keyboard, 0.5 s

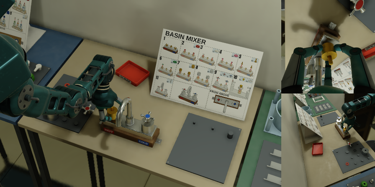R -112 1293 1108, 22 96 16, 38 -24 89, 37, tips 0 -26 152, 24 14 152, -24 14 152. Base. Camera 1383, 0 73 68, 100 0 0

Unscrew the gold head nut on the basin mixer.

> d2 r1 s1 q54 x15
